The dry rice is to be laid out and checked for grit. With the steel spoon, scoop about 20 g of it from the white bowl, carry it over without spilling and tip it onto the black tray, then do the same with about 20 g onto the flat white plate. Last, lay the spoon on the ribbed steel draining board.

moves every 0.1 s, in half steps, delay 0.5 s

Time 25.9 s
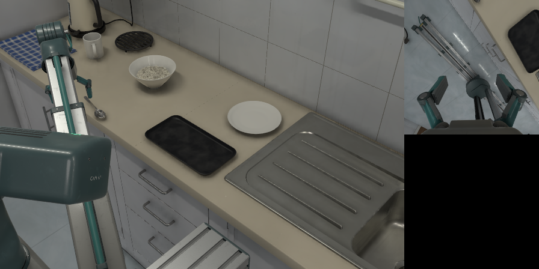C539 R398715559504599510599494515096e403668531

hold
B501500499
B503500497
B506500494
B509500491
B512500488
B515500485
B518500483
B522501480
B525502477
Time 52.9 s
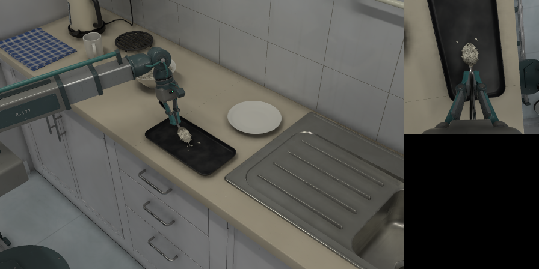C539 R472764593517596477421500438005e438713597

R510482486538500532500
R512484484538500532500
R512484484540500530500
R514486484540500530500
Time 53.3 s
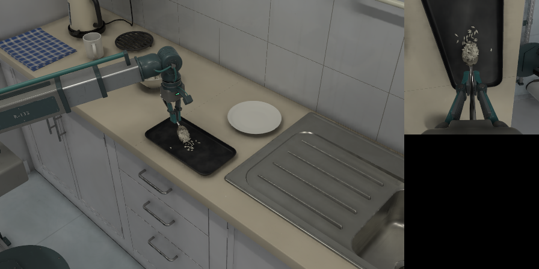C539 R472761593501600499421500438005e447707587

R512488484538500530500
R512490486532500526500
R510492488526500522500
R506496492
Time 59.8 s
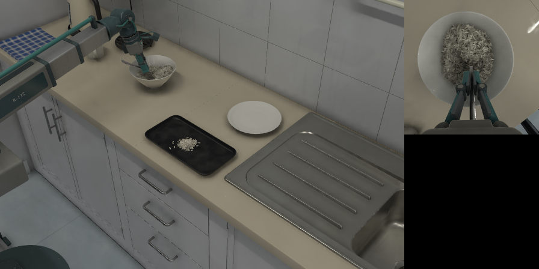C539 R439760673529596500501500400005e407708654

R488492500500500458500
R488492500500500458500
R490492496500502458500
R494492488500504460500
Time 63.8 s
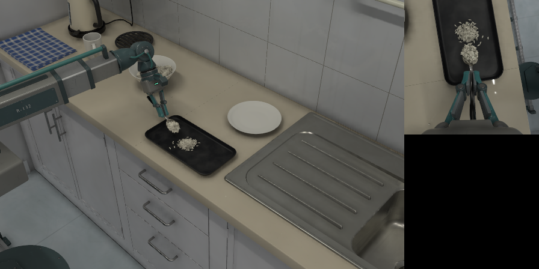C539 R460765605526590466421500438005e424716612

R506478492538500530500
R508480490538500530500
R510482488538500532500
R512484486538500532500
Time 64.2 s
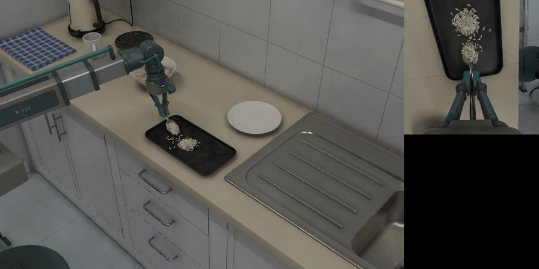C539 R461763603510599487421500438005e432710601

R514486484538500532500
R514488482538500530500
R514490482538500530500
R514490482538500530500
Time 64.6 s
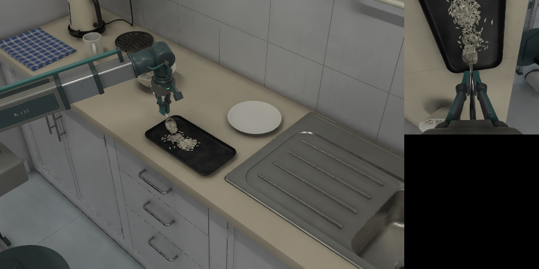C539 R462759602494599508421500438005e441706590

R514492484538500528500
R512494486532500524500
R510496488526500520500
R506498492516500514500
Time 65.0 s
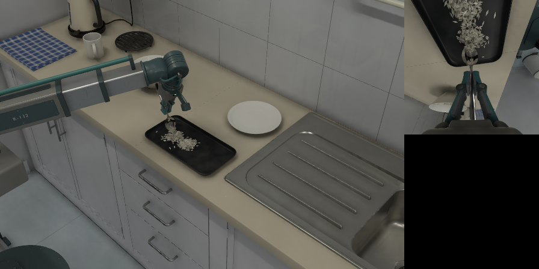C539 R464757600477593529421500438005e452707578

R502498496508500506500
R498494502496500498500
R494490506488500490500
R490482512478500482500
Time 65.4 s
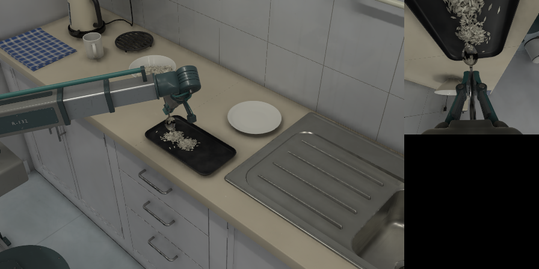C539 R466756597464581546421500438005e461711568

R486478516470500476500
R484476522464500472500
R480476528462498470500
R472476546464492470500
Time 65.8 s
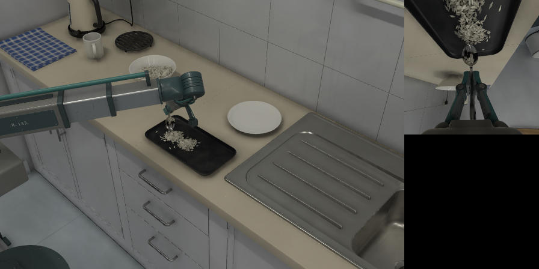C539 R467756597462578549421500438005e464713564

R462476566466482470500
R452476588470474472500
R446474602472468472500
R443476608476466474500
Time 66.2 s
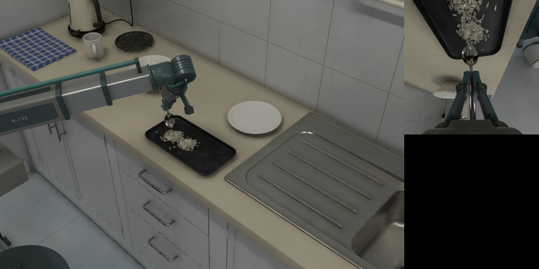C539 R465752599472589535421500438005e458706572

R441476610478466474500
R439480608480464474500
R439482606482464472500
R439488604482464470500
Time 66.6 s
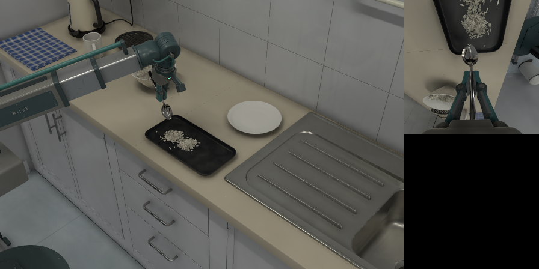C539 R459749610485598516428500431005e446698589

R438490602484464470500
R438496602486464470500
R438500600488464468500
R440506598490464468500
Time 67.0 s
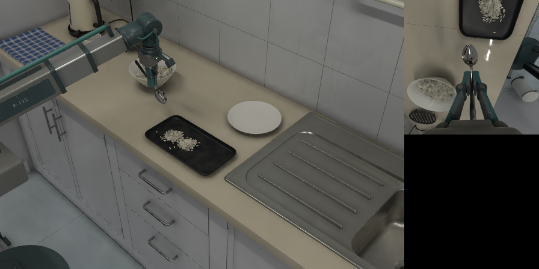C539 R449745627498600501442500418005e432694611

R440510596490464466500
R442512594492466466500
R442516592494464466500
R446516590496464466500
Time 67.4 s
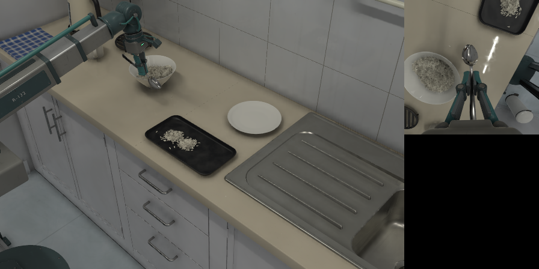C539 R440744644515599493459500409005e416693629

R448516586496466468500
R456516574498470472500
R466512558500478478500
R478508536500486486500
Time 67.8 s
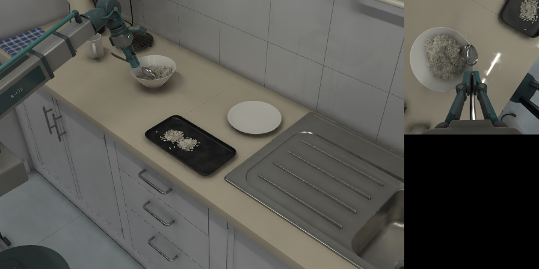C539 R431745659534594492478500402005e398696643

R488504520500492492500
hold
hold
hold
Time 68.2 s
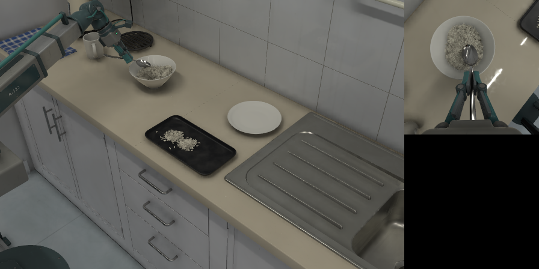C539 R423748672551586498496500400005e383702651

hold
hold
R500500500500500506500
R500502502500500514500
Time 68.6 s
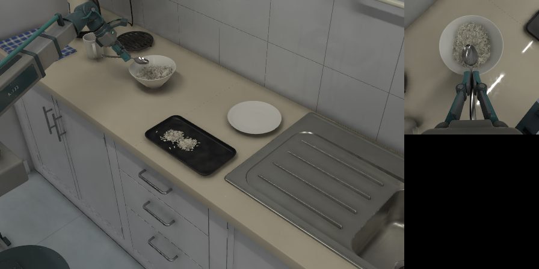C539 R421748676555583501501500400005e378705654

R502504504500500524500
R504506506500500534500
R508508506498500542500
R508508508498500548500
R510510508498500550500
R510510508500500550500
R512510508500500548500
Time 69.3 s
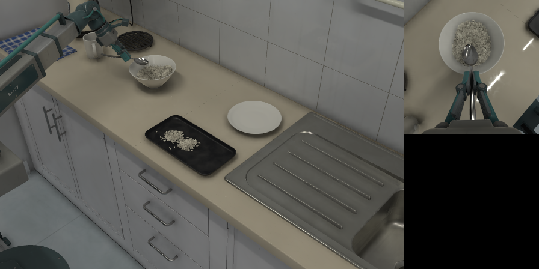C539 R421749676550586501501500400005e380703654

R514512506500500542500
R516518506500500532500
R522524504500500522500
R526530504
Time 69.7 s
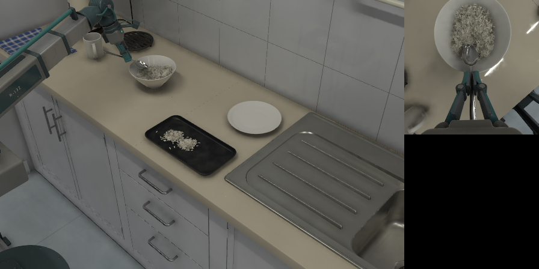C539 R422750677528596500501500400005e392700657

R530534502500500502500
R530536502500500496500
R530536500500500492500
R530532500500500486500
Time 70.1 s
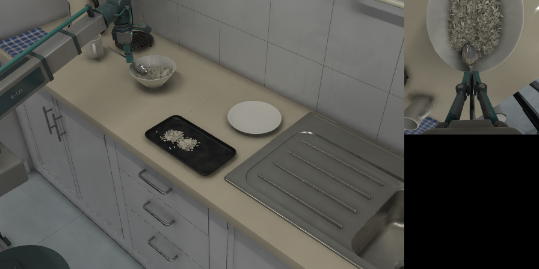C539 R424752678504600500501500400005e406699659

R530528500500500480500
R530524502500500474500
R530522502502500468500
R530512502502500468500
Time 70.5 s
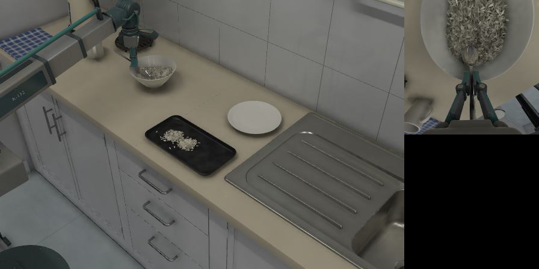C539 R428757679500600500501500400005e412704659

R528498500502498468500
R524484500500498472500
R520472500500500476500
R514468500500500478500
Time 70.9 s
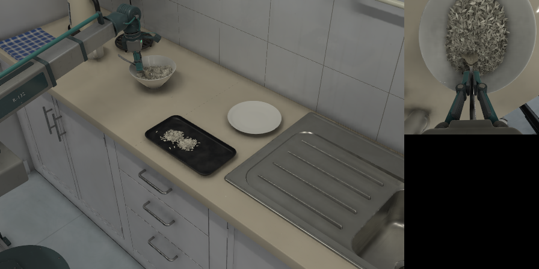C539 R433762679510600500501500400005e412708659

R506466500500500480500
R498472500500500474500
R492478500500500470500
R488484500500500464500
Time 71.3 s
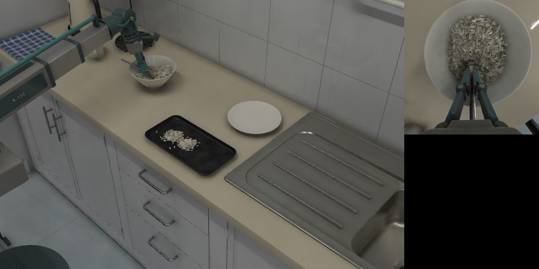C539 R437763679526597501501500400005e407710659

R486486498502500460500
R486488500502500458500
R488488500502500458500
R492490498500500460500
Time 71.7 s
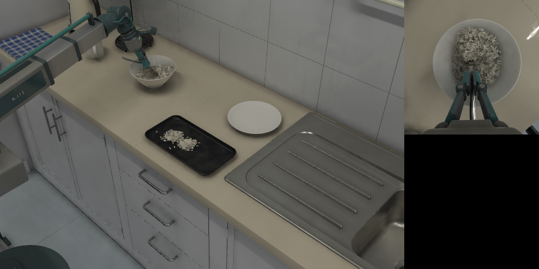C539 R439758679537593500501500400005e403708659

R502490494500502462500
R530492482500508470500
R562494466500516480500
R592496452500522490500
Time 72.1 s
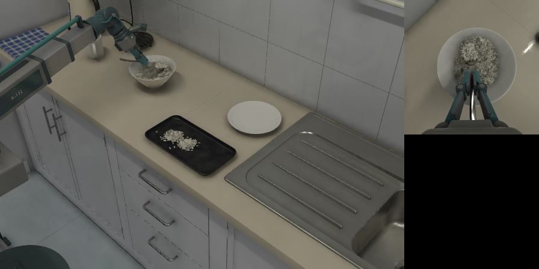C539 R437755679556583501501500400005e392710657

R610498443500526496500
R618498441500528498500
R620498439500530498500
R622500439498530498500
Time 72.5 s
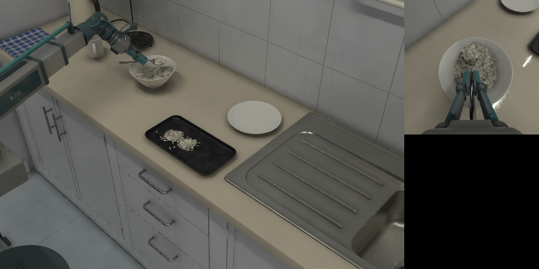C539 R437754678572570500500500400005e384716656

R622500439498528500500
R622504439500528500500
R622506439500528500500
R622510439500528500500
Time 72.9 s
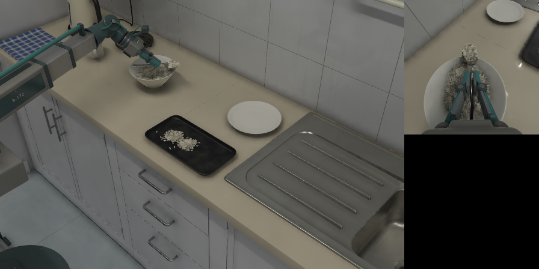C539 R453753670574567491487500401005e396717655

R622514439500528502500
R624518439500528502500
R624520439502528502500
R624524439502528502500
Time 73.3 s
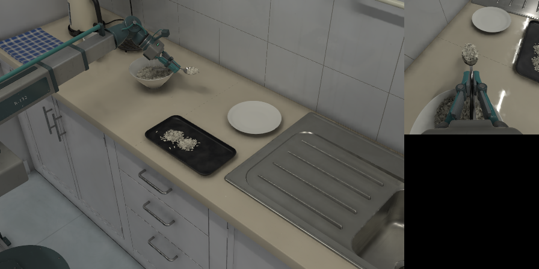C539 R472753660572567479472500404005e415717654

R622526439502526502500
R622528437502528502500
R622528437502526502500
R618526441502526502500
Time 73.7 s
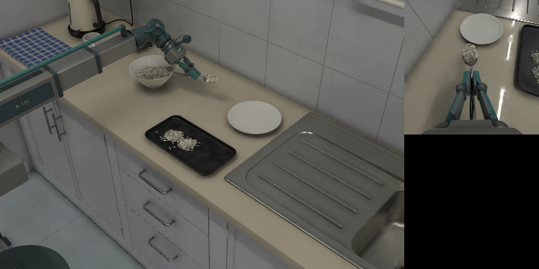C539 R492755651567567468457500410005e435718652

R610524445502524502500
R590520456500520502500
R566516468500514502500
R540510480500508500500
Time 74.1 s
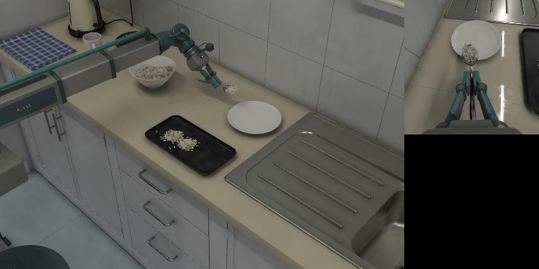C539 R511760641560569459444500417005e457721649

R522506488
R510502494
hold
hold
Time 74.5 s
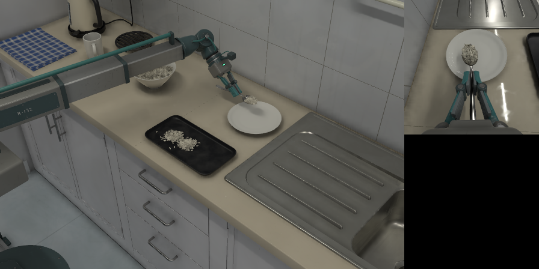C539 R529764632553570452433500426005e478724645

hold
R500498500506500506500
R502498498512500512500
R504496496520500522500
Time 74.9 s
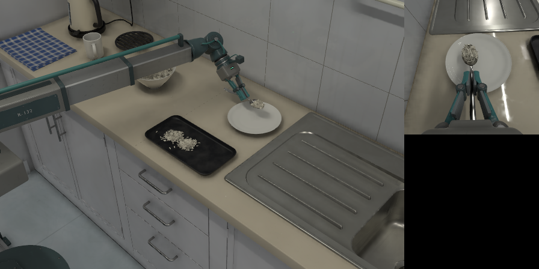C539 R534765629551570450430500428005e484725644

R506496494528500530500
R508496492532500534500
R512496490534500536500
R512496490534500536500
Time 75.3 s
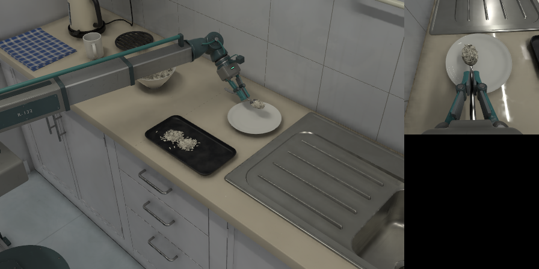C539 R534765629551570451430500428005e484725644

R512494490534500536500
R508488492536500536500
R506482492536500536500
R504478494536500536500
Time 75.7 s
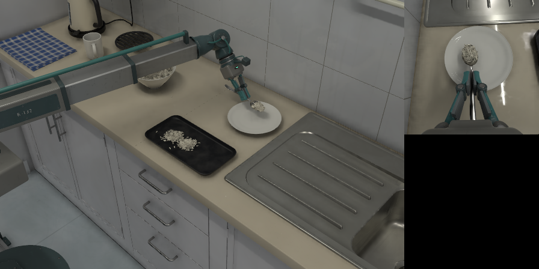C539 R535764628541582460430500428005e491718638

R506476494534500536500
R506476496534500536500
R508478494534500536500
R510480492536500536500
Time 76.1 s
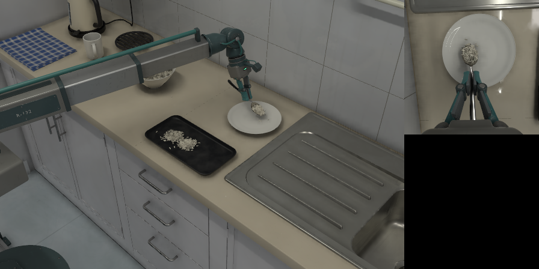C539 R537764627523595477430500428005e501711629

R512482488536500536500
R514484486536500536500
R514486484534500536500
R516488484534500536500
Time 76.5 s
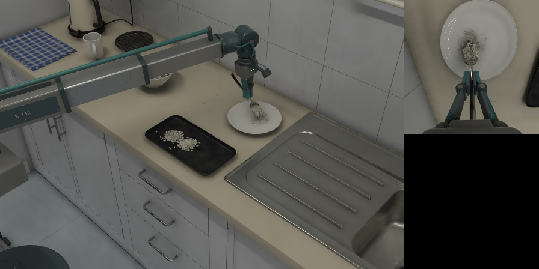C539 R538760626504600496430500428005e513706619

R516488486534500536500
R514490486530500532500
R512492490524500524500
R506494492514500516500
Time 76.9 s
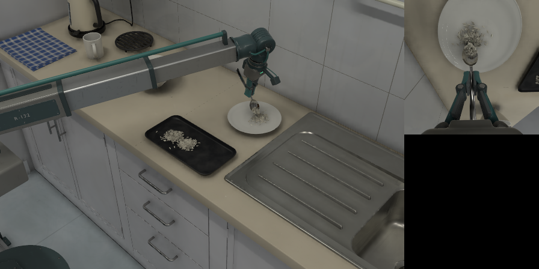C539 R539757624484597516430500428005e525704608

R502496496506500506500
R498496502498500498500
R494492508490500488500
R488486512480500480500
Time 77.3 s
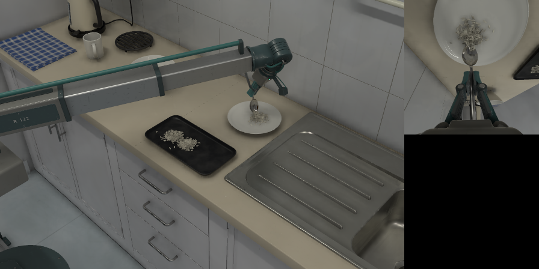C539 R542756622466588533430500428005e537707597

R484480516472500472500
R480478518468500466500
R474478522466498464500
R448480532468494466500
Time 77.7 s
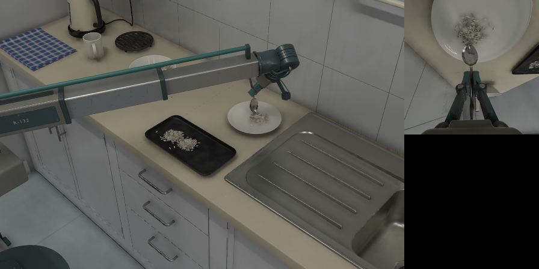C539 R543755621461584538430500428005e540709594

R422478542472488470500
R394478553478482474500
R382480559482478478500
R374482559484476480500
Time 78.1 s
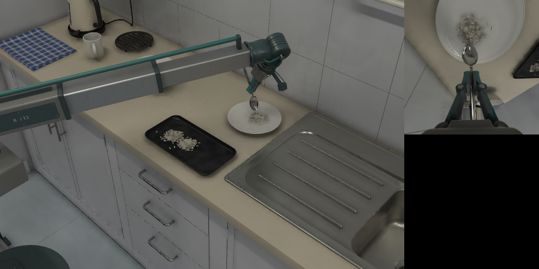C539 R541752623472592527430500428005e532702601

R372484559486476480500
R370484559486476480500
R370486559486476480500
R370486559488476480500
